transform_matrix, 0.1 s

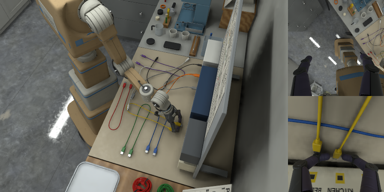R 187 -682 3, 31 -38 -87, 77 64 0, 27, tips 0 -22 130, 0 21 130. L 358 198 556, 0 0 -100, 0 -100 0, 126, tips 0 75 146, 0 -74 147. Base. Camera -298 -1099 1177, 31 48 -82, 82 -57 -3
right matrix: -0.560 0.769 0.309 0.187 0.670 0.639 -0.377 -0.682 -0.487 -0.004 -0.873 0.003; gripper: 0.027; thumb: 0.000 -0.022 0.130; index: 0.000 0.021 0.130
left matrix: 1.000 0.001 -0.003 0.358 0.001 -1.000 0.001 0.198 -0.003 -0.001 -1.000 0.556; gripper: 0.126; thumb: 0.000 0.075 0.146; index: 0.000 -0.074 0.147
base: 0.000 0.000 0.000

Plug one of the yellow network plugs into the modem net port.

right matrix: -0.559 0.770 0.309 0.185 0.672 0.638 -0.376 -0.676 -0.486 -0.003 -0.874 0.002; index: 0.000 0.022 0.131
left matrix: 1.000 0.001 -0.002 0.358 0.001 -1.000 0.000 0.198 -0.002 0.000 -1.000 0.556
